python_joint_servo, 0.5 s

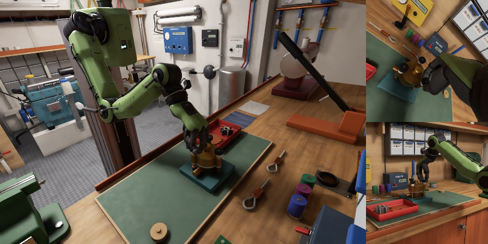R joints 29 17 98 -93 15, 594 -307 1023, -4 -9 -99, 94 -35 0, 14, tips 10 30 124, 24 58 124, 5 59 125, -10 41 58. Torso joints 802. Camera 772 -700 1347, -41 77 -48, 90 44 -6
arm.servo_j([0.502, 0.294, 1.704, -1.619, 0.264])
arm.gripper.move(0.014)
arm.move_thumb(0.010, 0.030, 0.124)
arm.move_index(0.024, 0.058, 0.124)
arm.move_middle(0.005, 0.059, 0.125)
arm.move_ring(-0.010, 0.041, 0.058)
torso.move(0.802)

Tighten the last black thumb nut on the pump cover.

arm.servo_j([0.464, 0.325, 1.741, -1.625, 0.720])
arm.gripper.move(0.000)
arm.move_thumb(0.022, 0.063, 0.109)
arm.move_index(0.021, 0.045, 0.119)
arm.move_middle(0.005, 0.043, 0.117)
arm.move_ring(-0.010, 0.043, 0.056)
